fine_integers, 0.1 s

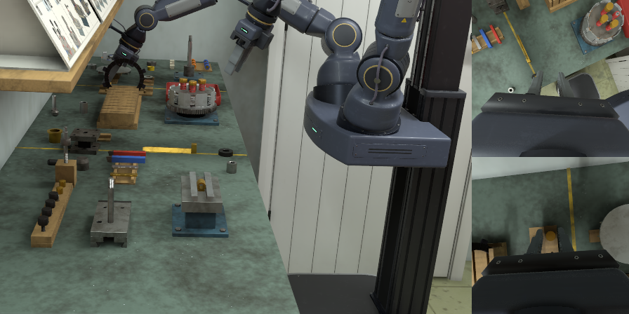R 752 -277 33, 50 0 -86, -1 -100 -1, 30. L 429 237 194, 36 -22 -91, -51 -86 1, 30. Base. Camera 606 1759 507, -12 -94 -33, -99 11 7
75217,-27675,3305,-30291,232,-8181,3046,42863,23693,19450,28516,-7802,6271,2996,0,0,0

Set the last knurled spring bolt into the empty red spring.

75227,-27728,3309,-30295,219,-8186,46,42866,23692,19448,28507,-7795,6271,2996,-3,21,0
